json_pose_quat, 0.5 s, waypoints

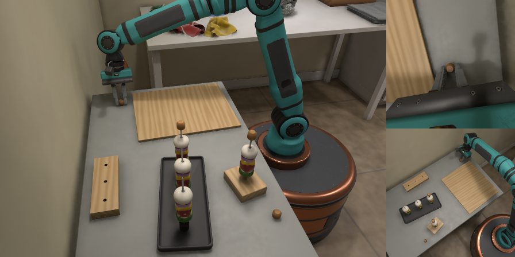R 769 200 16, -10 29 -95, 95 32 0, 21. Camera 397 1142 660, 8 -78 -63, -100 -9 0
{"arm": {"position": [0.769, 0.200, 0.016], "rotation": [0.126, -0.578, -0.801, -0.090], "gripper": 0.021}}

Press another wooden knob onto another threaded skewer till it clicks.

{"arm": {"position": [0.757, 0.224, 0.041], "rotation": [0.125, -0.576, -0.803, -0.090], "gripper": 0.012}}
